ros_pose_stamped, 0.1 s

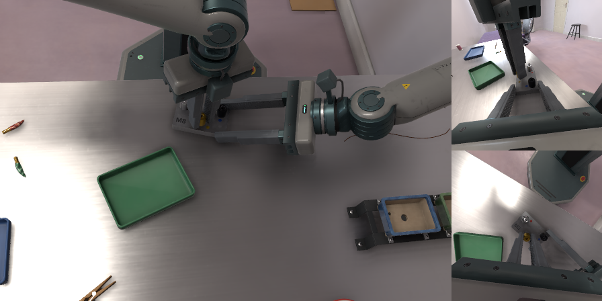R 487 8 40, 0 0 -100, -49 87 0, 18. L 476 54 18, -10 -90 -43, -99 11 0, 60. Camera 862 -22 672, -44 11 -89, -3 99 14
right_pose: {position: {x: 0.4873, y: 0.0078, z: 0.0402}, orientation: {x: 0.255, y: -0.967, z: -0.001, w: 0.000}}
right_gripper: {position: 0.0176}
left_pose: {position: {x: 0.4757, y: 0.0536, z: 0.0175}, orientation: {x: 0.566, y: -0.630, z: 0.354, w: 0.396}}
left_gripper: {position: 0.0599}

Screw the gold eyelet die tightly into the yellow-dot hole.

right_pose: {position: {x: 0.4854, y: 0.0066, z: 0.0394}, orientation: {x: -0.030, y: -1.000, z: 0.004, w: 0.001}}
right_gripper: {position: 0.0000}
left_pose: {position: {x: 0.4763, y: 0.0546, z: 0.0176}, orientation: {x: 0.569, y: -0.629, z: 0.354, w: 0.395}}
left_gripper: {position: 0.0498}
